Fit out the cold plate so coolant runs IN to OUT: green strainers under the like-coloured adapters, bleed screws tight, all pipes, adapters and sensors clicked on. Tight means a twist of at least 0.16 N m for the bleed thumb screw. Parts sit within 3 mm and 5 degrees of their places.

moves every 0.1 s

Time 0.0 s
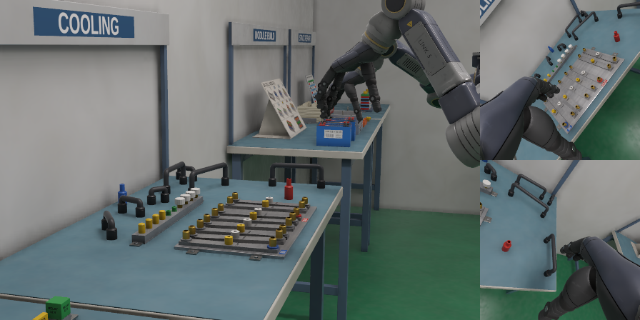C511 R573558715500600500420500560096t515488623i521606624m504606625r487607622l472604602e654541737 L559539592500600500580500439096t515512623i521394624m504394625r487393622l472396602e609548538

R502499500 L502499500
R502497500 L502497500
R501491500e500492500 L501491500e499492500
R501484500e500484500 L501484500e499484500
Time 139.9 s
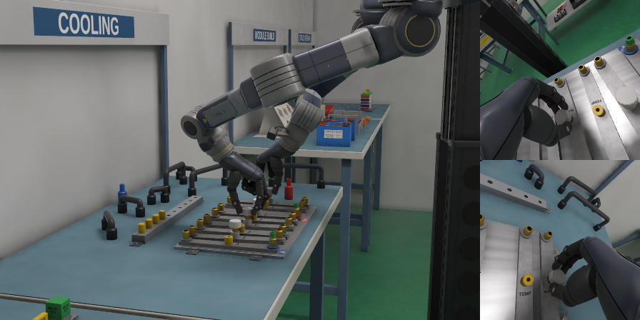C511 R520604678500600500429500570021t514528624i524563625m506564625r490542556l478542551e549548736 L504604623501600500400501505021t517471624i524436626m506435625r490457555l478458550e520525573

R500499501500495501500t500498500i500503500m500503500 L503499501500495501500t500502500i500498500m500497500
R500500500500476501500t500497500i500504500m500504500 L502500501499476501500t499503499i500496499m500496499
R500500500500456500500m500504500e491453533 L502500500499456500500t498504499i499494499m500496500r500501502l500501501e516510466
R501500500501447500500t499498500m500502500 L502500499500447500500t498503500r500502506l501502505
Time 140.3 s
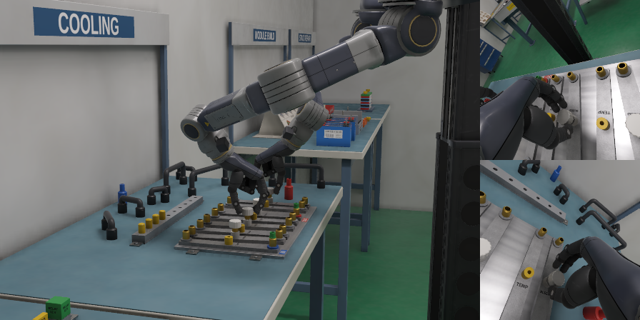C511 R519604678499600500405500532029t514524625i524567625m506569625r490542556l478542551e547538743 L505604623500600499408500460029t517475624i524431625m506431625r490458557l478459551e523528565

R502500500500445500500t500499499e494432533 L502500498500445501500r500501504l500501504e531512453
R503499499500444500500 L502499499500445501500r500501503l501502504
R503499500500444500500t500501499e496433515 L501499499500446500500t499500500i500501500r500501505l501501504e537509460
R503499500500446500500t500500501r500499502l500499501 L501500500500448500500l501501504
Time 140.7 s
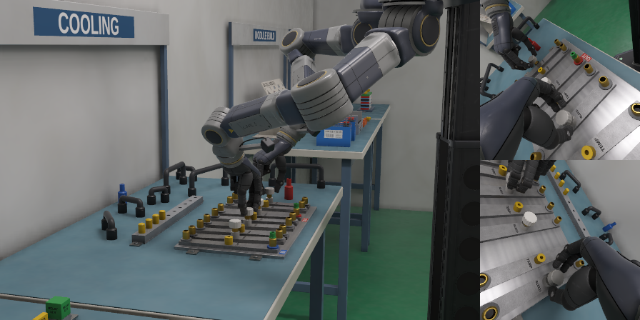C511 R520604678499600500412499452029t514524624i524567625m506569625r490542556l478542551e545509754 L505604623500600499467499406031t515477624i523430625m506430625r490460563l479461557e538532545

R502499501500449499500i500501500l501497503 L501500500500450501500r500500504e530499471
R502500501500454499500t501500500i499502500m500501500r500499506l500499504 L502500500500454501500
R502499500500458499500r500499504l500499503 L502499500500459500500l500500501e525507486
R501499500499461500500t501500500l500499506 L501499501501462500500e527520494
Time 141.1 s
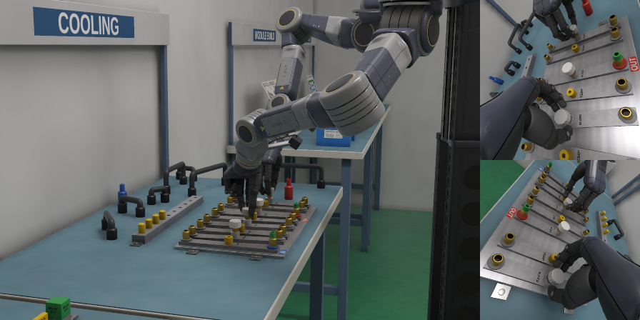C511 R520604678499600500462500408031t515524624i524569625m506570625r490540562l478540555e542494751 L505604623501600499533499405031t515476624i523431625m506430625r490460566l479461559e550533535

R501500500499462500500r500500502 L501500501501462500500
R501500501500462500500r500500502 L501500501500461501500
R501499500501460500500r500500502 L500500501499460501500
R501499499500455500500r500500502e486513486 L499500500499455500500
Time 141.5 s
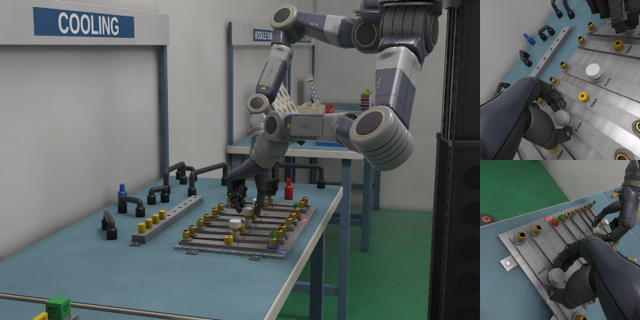C511 R520604678499600500521500402031t515523624i523569625m506570625r490540564l478539559e536492746 L505604624501600500580499440031t515476624i523431625m506430625r490460566l479461560e565550539

R501499499500450499500r500500502e489527490 L499499499499449500500
R501500501501448499500e488532486 L499499499499446501500e532549564
R501500502501451500500 L500500500499449501500
R502500501501469499500 L503501499498468500500
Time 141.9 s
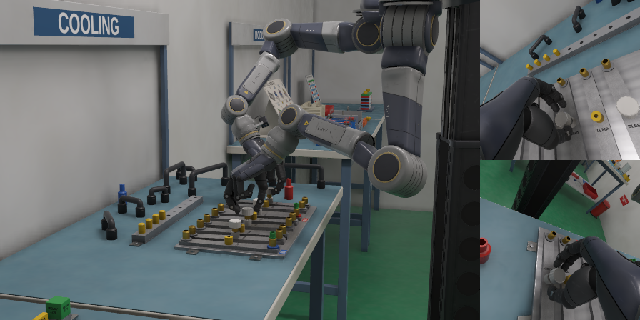C511 R520604679499600499581500442031t515523624i523569625m506570625r490540565l478539559e531503739 L505603624500600501599500510031t515476624i523431625m506430625r490460566l479461560e579570564

Re494505491 L504502498498489499500
R501499498500499500500
hold
hold
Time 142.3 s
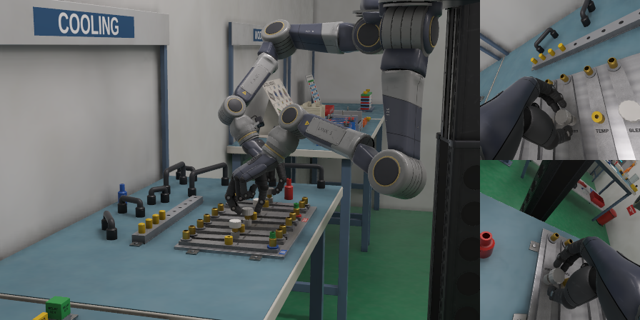C511 R520604679500600500583500445031t515523624i523569625m506570625r490540565l478539559e529504737 L505604624500600500599500514031t515476624i523431625m506430625r490460566l479461560e580572568

L501500500500500500500
Rt500506500i500497501m500495500 Lt500496500i500504500m500504500
hold
Rt500505500i500496500m500495500 Lt500496500i500504500m500504500
Rt500505500i500494500m501500500 Lt500497500i500504500
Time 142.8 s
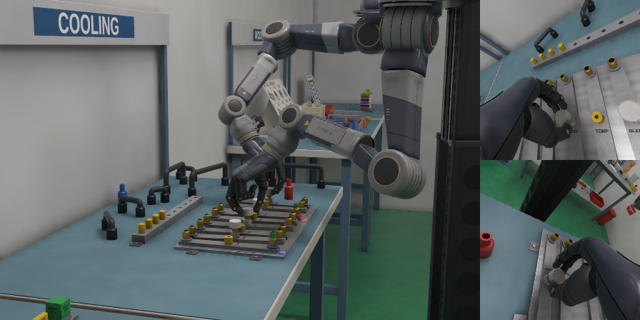C511 R520604679500600500583500445023t515528625i524567626m506566626r490540565l478539559e529504737 L505604624500600500599500514024t515473624i523434625m506433625r490460566l479461560e580572568

Rt500500499i500496500 Lt500497500i500504500m500499500
Rt501509497i499495498m500495498 Lt500497500i500499500
Rt501516495i499492497m499490497r500500497l501501497 Lt500496499i500502499m500503499
Rt502518495i499491497m499490497 Lt501487496i499507498m500508498r500500498l500499498
Rr500500497 Lt502478492i498513496m499512495r500500497l501500497
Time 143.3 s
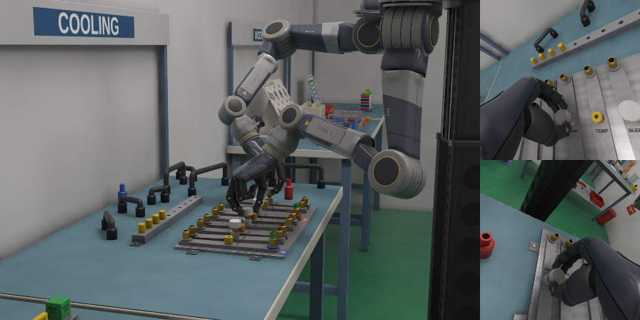C511 R520604679500600500583500444020t515530624i524565625m506565625r490540563l479539557e529504737 L505604624500600500599500514020t515470624i524436625m506434625r490460565l478461559e580572568

Rt501516495r500500497l501501498 Lt502477492i498513496m499512495l501499497
R501500500500512500500l500500498 L501500499500512500500m499512495r500500497l501499497
R502500500500534500500r500500497l500500498 L501500499500535500500r500500497
R502500500500549500500t502516495r500500497l500500498 L502500499500549500500t502477492l500500498e477462437
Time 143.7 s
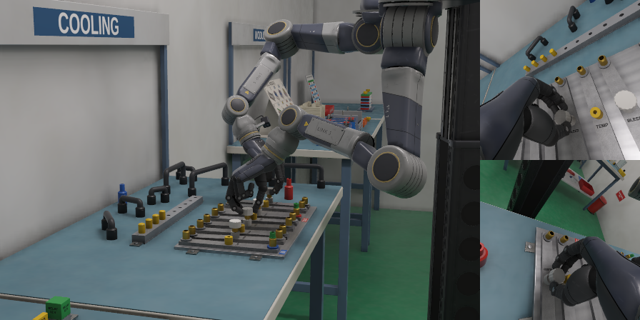C511 R520604679500600500574500433019t515531624i524565625m506565625r491540561l479540555e533503742 L505604624500600499600500500018t516469624i523438625m505435624r490460562l479460556e577568559

R501500500500551500500t503518494i498490497m500490496l500501498 L502500499500551500500m501511496r500500497l500500498
R501500499500548500500t504522492i498489496m500488495r499501498l500501498 L502500499501549499500
R501499499499543500500t504523492i498488496l500501498 L501500499501544499500r500499497l500499498
R500499499499540501500t504518494i498491497m500491496r500501498 L501500500501540499500
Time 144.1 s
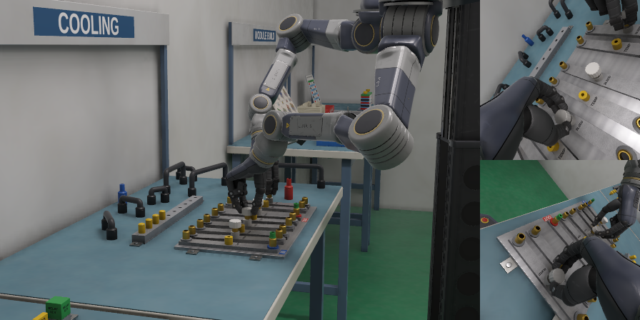C511 R520604679500600500502500400018t514531624i524564625m506565625r490541557l478541552e542499752 L505604623501600499568499427018t516469624i523438625m506435625r490459558l479460553e562546537

R500499499500535501500t504516495i498492498m500492497r500501499l500501499 L501500500501535500500
R500499499500528501500t504518495m500491497 L500500500501528500500t501477492r499499499l500499499
R500499499499523501500t503517495m500492497r500502499 L500500500501523500500
R500499499499522501500t503518494e497500497 L500500500500522500500
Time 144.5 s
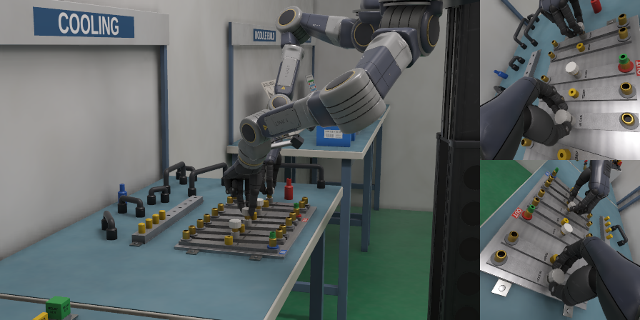C511 R520604678500600500458499409019t515530624i524564625m506565625r490542556l478542551e541493751 L505604623500600499529499404018t516469624i523438625m506435625r490458557l478458551e550532534

R500499499500522500500t503521493i498490497m499490496e498504498 L500500500500522500500r500499499
R499500499500527500500t504523491i498489496m499489495e500510502 L500500500500528500500
R499499499500538501500t503521493i498490497m499490496e507528509 L500500500500539500500
R499500499500547501500t504524491i498489496m500489495e518553514 L500500501500547500500
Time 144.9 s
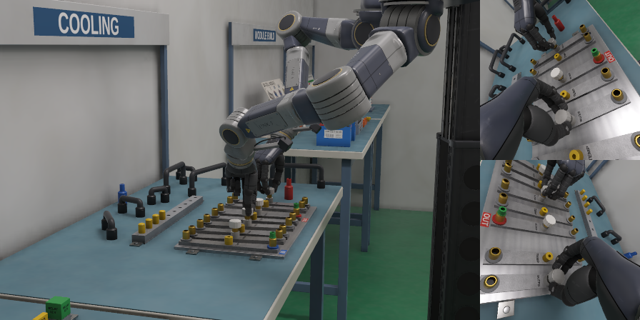C511 R520604678500600499422499437019t515530624i523564625m506564625r490543556l478542551e542499752 L505604623500600499485499401018t516469624i523438625m507435625r490458556l478458551e543531540

R499500500500551500500t504525491 L500500501501552499500
R498500500500554500500 L500500501500555499500e462493543
R498499500500555500500 L501500501500556500500
R498499500500555501500e506569467 L501500502500556500500t499477491e468489550
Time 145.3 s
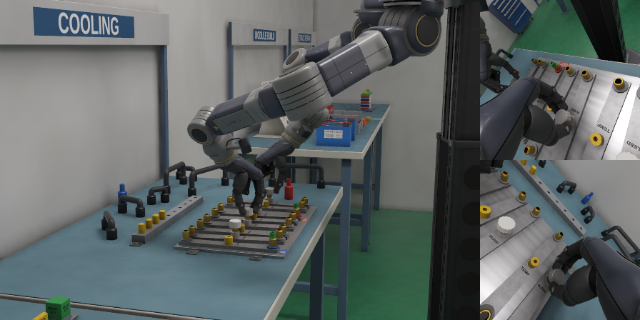C511 R520604678501600499401501512019t515530624i523563625m506564625r490543556l478542551e548529750 L505604623500600500418499442018t517470624i524438625m507436625r490458556l478458551e528529556

R498500500500555501500e503560459 L501500502500555499500
R499500500501549501500e502546461 L501499502499548499500
R500499501501528501500 L502499502499528500500
hold
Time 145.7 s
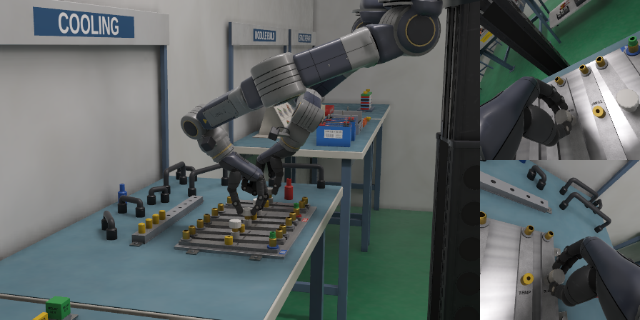C511 R520604678500600500428500569019t515530624i523564625m506564625r490543556l478542551e550548736 L504604623500600500400500503018t517469624i524437625m507435625r490458556l478458551e520525572

Rt504522492i499491497m500491496 L502499502500502500500
Rt504524491i499490497m500490496
Rt504525491
Rt502516495i499493498m499493497 Lt498485495i499507498m499507497
Rt500504499i499498499m500498499 Lt500496499i500502499m500502499
R499500501t500499500i499501500m500501500 L502499502500499500500t500501500i500499500m500499500
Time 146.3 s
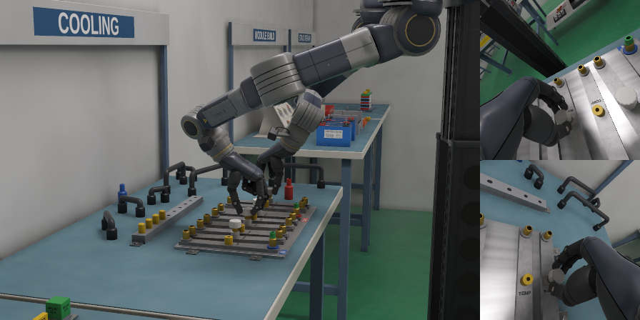C511 R520604678500600500429500570020t515530624i524564625m506564625r490543556l478542551e550548736 L504604623500600500400500505019t517470624i524437625m506435625r490458556l478458551e520525573

R499500501500499500500t500498500i500502500m500502500 Lt500502500i500498500m501498500
R499499500500492500500t500497500i500504500m500504500 L502500501499492500500t499503500i499497500m500497500
R499499500500472501500i500504500m500504500e493472522 L502500501499471501500t499503500i499497500m500496500
R500500500500453501500t500498500i500502500m500502500 L502500500499453501500m500498500e518510461
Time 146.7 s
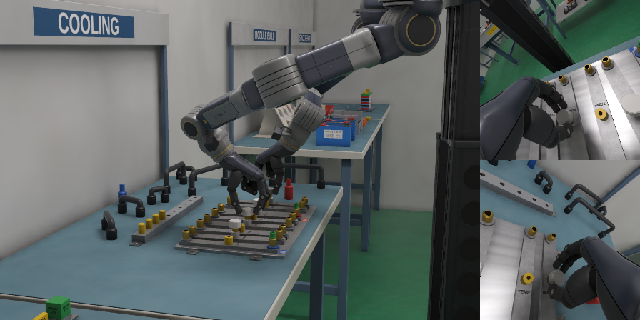C511 R519604678499600500417500555028t515525624i524568625m506568625r490543556l478542551e548543740 L505604623500600499401500485026t517474624i523434625m507432625r490458556l478458551e522526568

R502500500500446500500 L502500498500446500500
R503500500500445500500e495433532 L502500499500446500500t499501500i500499500r500501502l500501502e531512455
R502499500500445500500t500501499 L501499499500446501500
R502499500500445500500e495434512 L501499499500446501500i500498500r500500504l501502503e537506459
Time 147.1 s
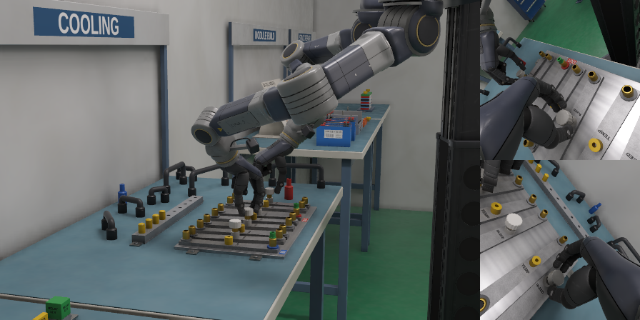C511 R519604678499600500403499477029t515524624i524568625m506569625r490543556l478542551e546515753 L505604623500600499443499418029t516475624i523432625m507431625r490458558l478459553e535531549

R502499500500447500500r500498502l500499502 L502500500500448501500m500499500r500500504l501502503
R502499501500450499500 L501500500500451500500t499501500r500500504l501501503e528498473
R502499501500455499500t500499500i500501500m500501500r500499504l501498503 L501500500500456500500r500500503l501501503
R502499501500460500500r500499503l500499502 L501499500500461501500r500500502l500500502e522506487
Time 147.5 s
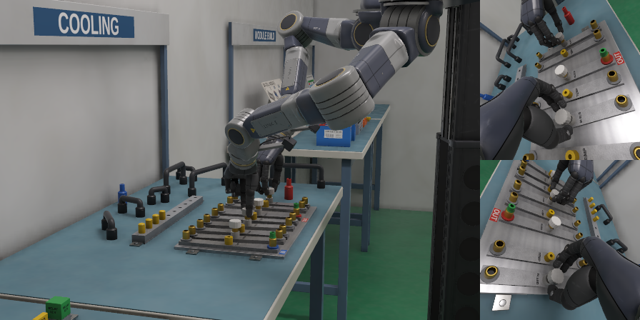C511 R520604678499600500444500417029t516524624i524568625m506569625r490541558l478541553e542496752 L505604623501600498514498401030t516476624i523430625m507430625r490459562l479461556e547531536

R501500500500463500500t499499500r500499506l501498503 L502499501501463501500r500500502l500500502e526520494
R501500500500463500500t499500501l501498503 L502499501501463500500r500500502l500500502
R501499500500463499500r500500504l501499503 L501500501500463500500
R501499500500462499500 L500500501499461501500r500501501
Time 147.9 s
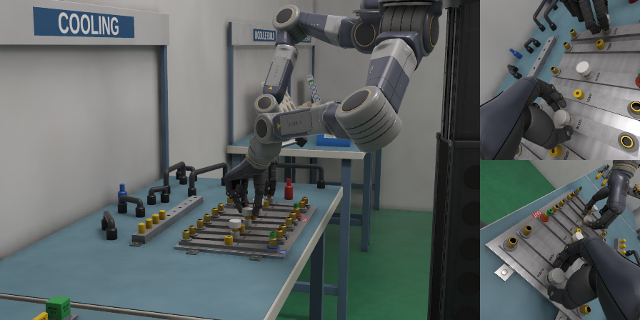C511 R520604679499600500498500400031t515524624i524569625m506570625r490540564l479538557e538492747 L506604624501600500564499423031t515476624i523430625m507430625r490459565l479461559e560543536

R501499499499456500500r500500502l500500501e487513487 L499500500499455501500r500501501
R502499499500450500500l500500501e489527490 L499499499499449501500
R501500501501448500500l500500501e488533487 L499499499499446500500e531549563
R501501502501451499500 L500500500499449500500
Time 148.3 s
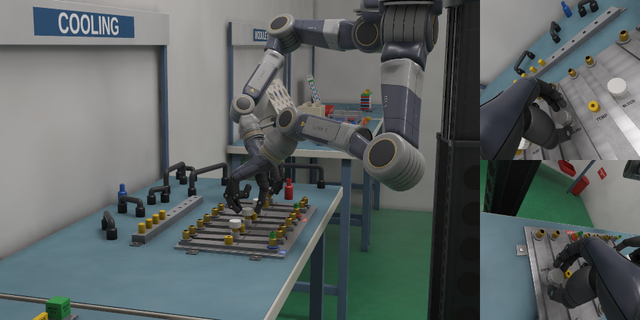C511 R520604678499600499565500424030t515524625i524569625m506570625r491540566l479538558e533501742 L505603624500600501599500486031t515476624i523430625m507430625r490459566l479461559e576565556

R501500501501469499500l500501501 L502502499499468500500
hold
R502499498500499500500
L502501499499500500500
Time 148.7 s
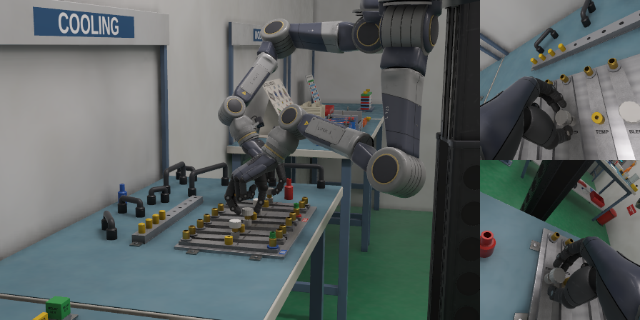C511 R520604679500600500583500445030t515524625i524569625m506570625r491540566l479539559e529503737 L505604624500600500599500514031t515476624i523430625m507430625r490460566l479461559e579571567

L502500500
hold
Rt500505500i500497500m500497500 Lt500497500i500503500m500504500
Rt500506500i500496500m500496500 Lt500496500i500504500m500505500
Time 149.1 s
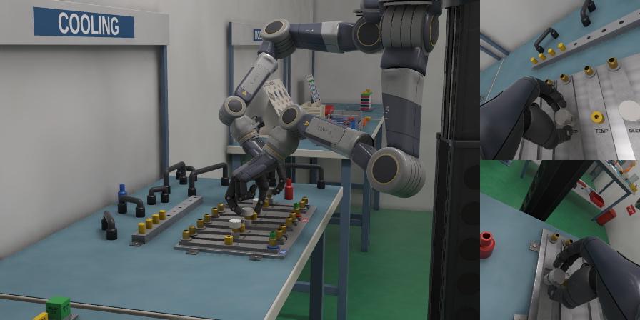C511 R520604679500600499583500445029t515525625i524569625m506569625r491540566l479539559e529503737 L505604624500600500599500515030t515476624i523431625m507431625r490460566l479461559e579571567

Rm500496501 Li500504500
Rt500505500i500496500m500496500 Lt500496500i500504500m499500500
Rt501504499i499499500m500499499 Li500504500
Rt501514496i499495499m500495498r500500498l500500498 Lt500497500i500504500
Rt502523492i498491497m500490496r500500497 Lt500494499i500503499m500505499
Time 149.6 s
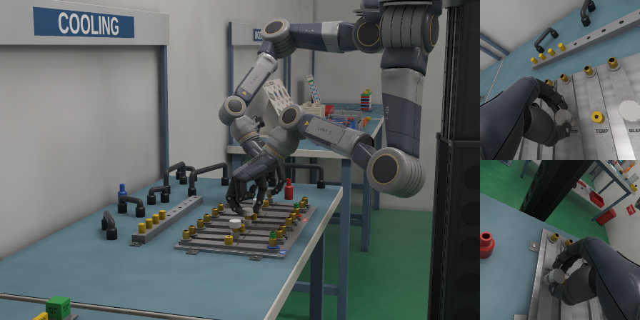C511 R520604679500600500583500444021t515530625i524566625m506566625r491540566l479539559e529503737 L505604624500600500599500514022t515471624i524436626m506433625r490460566l479461559e579571567

Rt503525490i498488496m500488495l501500497 Lt501485495i499507497m500509497r500500497l501499498
R501499500500504500500i498487496m499487495r500500497 L501500500500504500500t502479492i499510496m500511496
R502499500500523500500t503524491r500500497l501501498 L501500500500523500500t501483494i499508497m500508497r500500497l501500497
R502499500500543500500l500500498 L501499500500544500500t501484495i499508498r500500497l500500498
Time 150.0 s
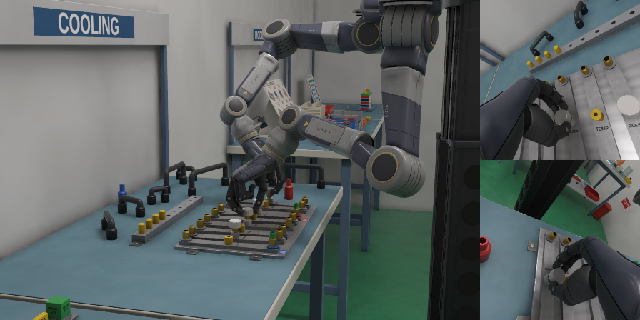C511 R520605679500600500574500433018t515531624i523565625m506565625r491540562l479540556e531503740 L505604624500600499600500500019t515470624i524437624m506435625r490459563l479460557e578569561

R501499500500551500500r499500497l500500498 L502500500500551499500t502481494i499509498m500509497l500500498
R501499499500550500500 L502500500501551499500t502477492i498510497m500510496r500500497l500500498
R501499499499545500500r500501497l500501498 L502500500501546499500t503476492i498511497m500511496l501499498
R500499499499540501500 L502500500501540500500r500499497l500499498
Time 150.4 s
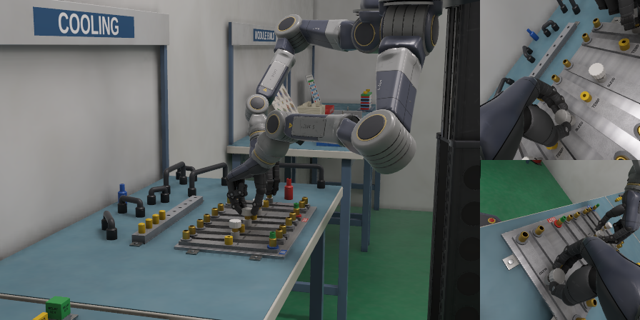C511 R520605679500600500510500400018t515531624i523564625m505564625r490540559l479540553e542499752 L505604623500600499573499432018t515470624i524437625m506435625r490460560l479460554e564548539

R500499499500537501500 L502500500501537500500l500499498
R500499499500531500500t502525491m500489496r499501498l500501498 L501499500501531499500
R500499499500525500500 L501499500501525499500t503476491i498511496r500499498l500499498
R499499499500522501500 L501500500501522500500t502481494i499509497m499508497
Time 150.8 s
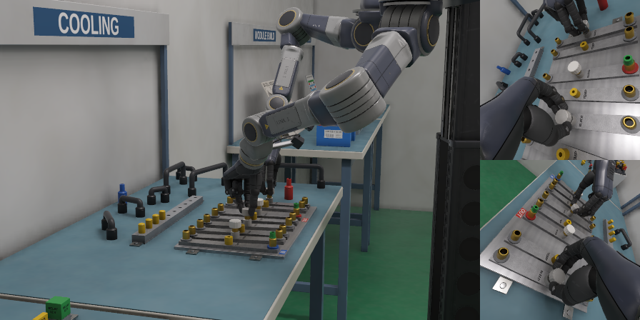C511 R520605678501600500462500407018t515531624i523564625m506564625r490541556l478541551e541494751 L505604623500600499534499406018t516470624i524437625m506436625r490459557l478459552e550531534

R499499499500521501500r500502499e498502498 L501499500500522500500
R499499499500521501500 L501499500500522500500t501478492i498510496m500510496r499499499
R499499499500530501500e503516504 L501500501500530500500t501482494i498509497m500508497
R498499499500541501500e512535512 L501500501500542499500t500483495i498508498m500507498
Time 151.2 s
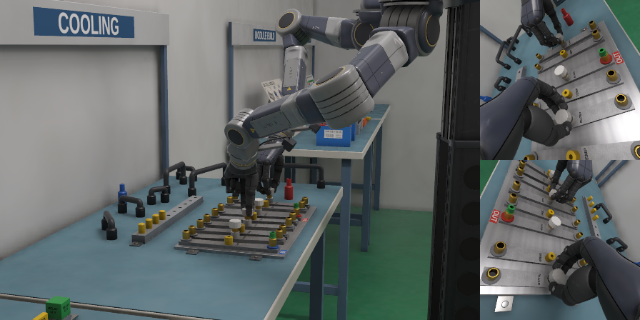C511 R520604678500600499430500428018t515530624i523564625m506564625r490543556l478541551e542497751 L505604623500600499497499400018t516470624i523437625m506436625r490457556l478458551e545531538

R499500499500548501500e518557512 L501499500500550499500t501482494
R498500500500552500500 L501500501501553500500t501479493i499510497m500509497
R498499500500554500500 L501500501500555500500t501477492i499511496m500510496e463493543
R498499500501555501500 L501500501500555499500t501475491
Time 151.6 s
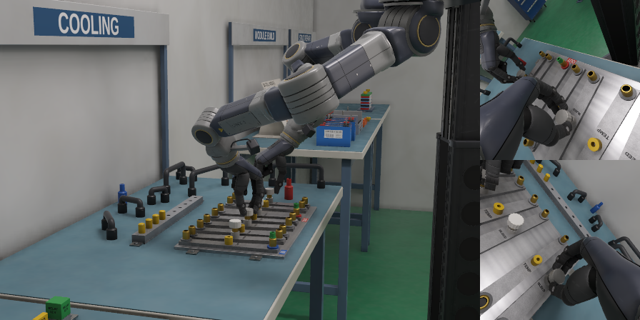C511 R520604678500600499400500497018t515530624i523564625m506564625r490543556l478541551e548523752 L505604623500600500428500431018t517470624i524438625m506436625r490457556l478458551e530530553

R498499500501555501500e506568464 L501500501500555499500i498511496e469488550
R498500500500556501500i499490497e502556457 L501499501500556500500
R499500501500543500500 L502499501499543500500
R500499501501521500500 L502499501499521500500
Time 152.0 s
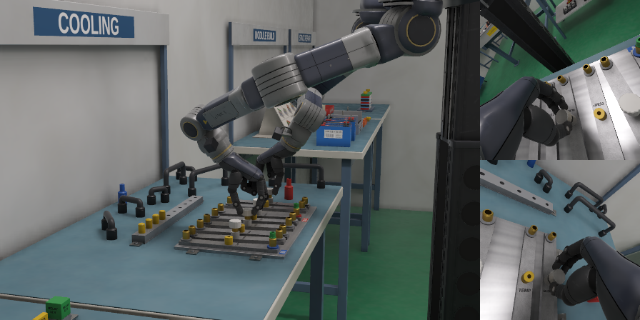C511 R520605678500600499422500563018t514530624i524563625m506564625r490543556l478541551e550547737 L505604623500600500400500494018t517470624i524437625m506436625r490457556l478458551e520525572

hold
Lt499476491
hold
Rt501513496i499495498m500495498 Lt499487496i499506498m500505498
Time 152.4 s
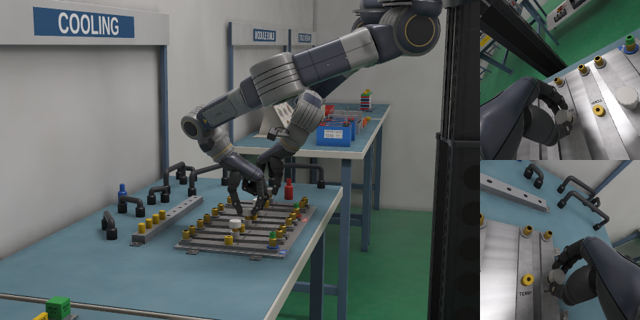C511 R520605678500600500429500570018t515530624i524564625m506564625r490543556l478541551e550549736 L504604623501600500400501505018t517470624i524437625m506436625r490457556l478458551e520525573

Rt499500500i500499500m500499500 Lt501500500i500500501m500501500
R499500501500499501500t500499500i500501500m500501500 Lt500501500i500498500m500499500
R499500501500498500500t500498500i500503500m500503500 L502500501500499501500t500502500i500497500m500497500
R500500500500486500500t500498500i500504500m500504500e495486511 L501500500500486501500t499503500i500496500m500496500
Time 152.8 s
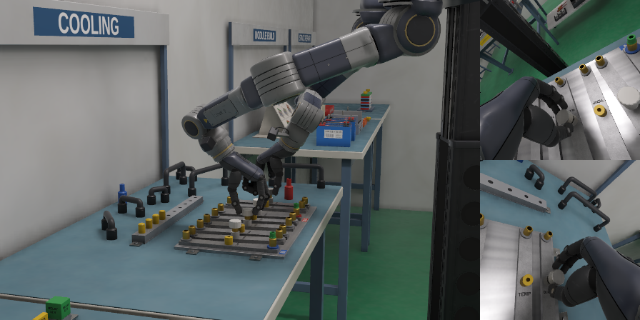C511 R520604678500600500428500569023t515527625i524565625m506565625r490543556l478541551e550548736 L505604623500600500400500504023t518473624i524435625m506435625r490457556l478458551e520525573

R499500500500466501500t500496499i500505500m500504500r500499502l500499501 L501500499499464500500i500496500m500496500
R500499500500451501500i500503500r500496503l501497503e491446537 L501500498499450500500t499502500e520510459
R502499500500446500500t500497499r500499505l501498505 L502500499500446501500r500501501l500501501
R502500500500446499500t500499500r500499504e495433529 L502500499500446501500t499501500r500500503l500501504e532510454
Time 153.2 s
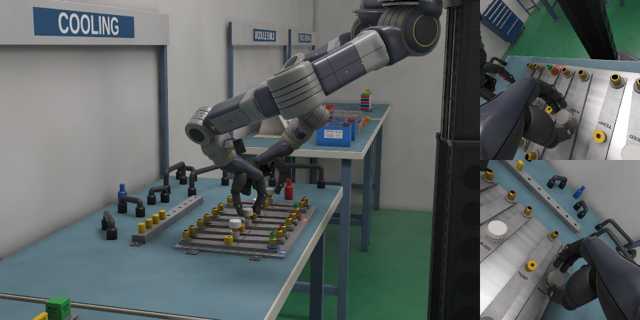C511 R519605678499600500400499503032t515522624i524570625m506569625r490541560l479539555e547528749 L505604623500600499425499434029t517476624i524431625m506431625r490458556l478459552e528529557

R503500499500446500500t500501500m501501500r500501505 L501499499500446500500m500499500r500501504l500501503
R503499500500446500500r500499505l500501503e501445514 L501499499500447500500t499500500r500501507l501501506e535505462
R502499500500448500500 L501500500500448501500t499500500i500499500l501501504
R501499500500452500500r500500502l500500502 L501500500500452501500r500501505l501501504e525494474
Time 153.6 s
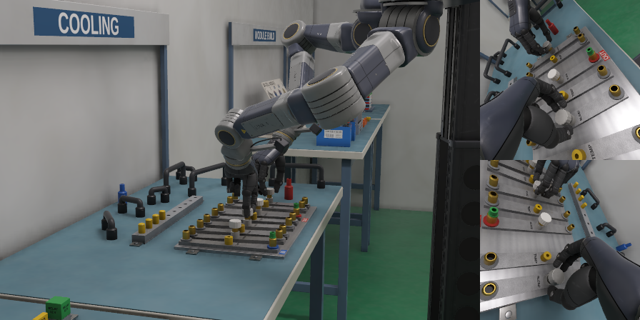C511 R520605678499600500427500431031t515523624i524570625m507570625r490540565l478540558e546504755 L505605623500600499495499400030t516476624i524431625m506430625r490459564l478461558e543531540

R501499500500458500500r500500501l500500501 L502499500501458500500t499500500r500500502e519495482
R500499500499462500500 L502499501501462500500r500500502e525514490
R500499500499463499500l500500501 L502500501500463500500r500500501l500500501e535535498
R501499501500463499500 L501499501500462501500
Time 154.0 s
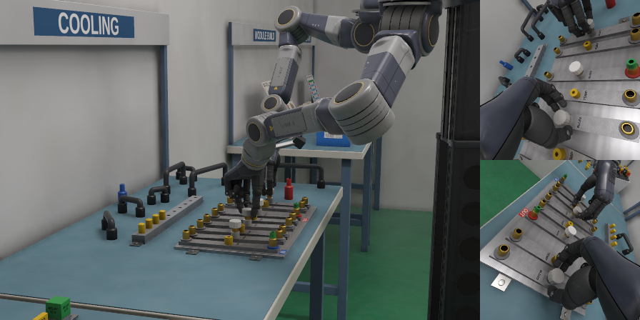C511 R520605678499600500471500404031t515523624i524570625m507570625r490540566l478540559e541493750 L506605623501600500544499410031t515476624i524430625m506430625r490459566l479461559e555537535

R501499500500463500500 L500499500499461501500
R501499499500460500500e485504484 L500500500499458500500
R501500499500455500500e487515487 L499500500499454500500
R501500500500451500500e490526490 L499500499499450501500e535551555
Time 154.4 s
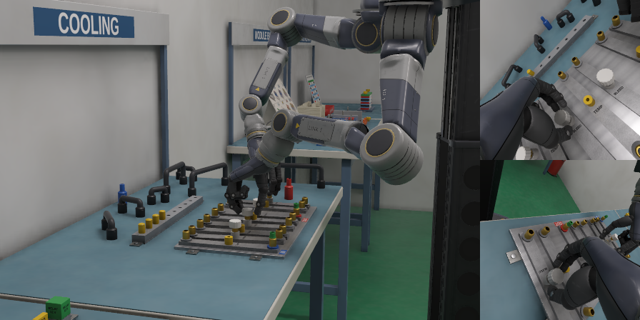C511 R520605678499600499542500409031t515523624i524570625m507570625r490540566l478540559e535495744 L505604624501600500593500463031t515476624i524430625m506430625r490460566l478461560e571558546

R501500501501449499500 L499500499499447501500
R502500501501456499500e487523482 L501500500499454500500
R502499499500476500500 L503502499498475499500
hold
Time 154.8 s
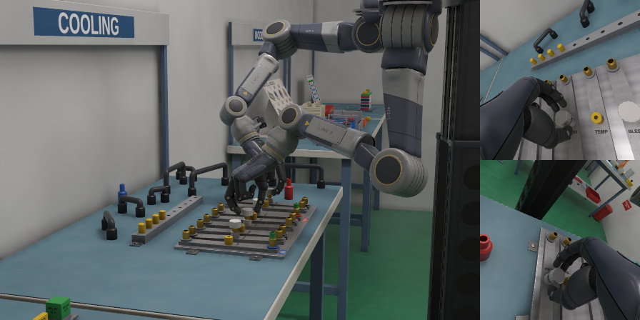C511 R520605679499600499581500441031t515523624i524570625m507570625r490540566l478540559e530504738 L505604624500600500599500515031t515476624i524430625m506430625r490460566l478461560e581571569

R501499500
hold
L502500499500500500500
Rt500501500i500498500m500497500 L501500500t500497500i500503500m500502500
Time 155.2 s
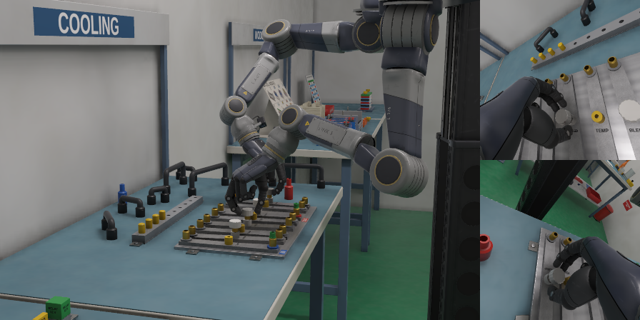C511 R520604679499600499581500441031t515524624i524570625m507570625r490540566l478540559e530504738 L505604623500600500599500515031t515476624i524430625m506430625r490460566l478461560e581572569

Rt500504500i500496500m500495500 L501500500t500495500i500505500m500505500
Rm500495500 Lt500495500i500505500
Rt500504500i500496500m500499500 Lt500495500i500505500m500505500
Rt500503500i500496500 Lt500498500i500505500m501500500
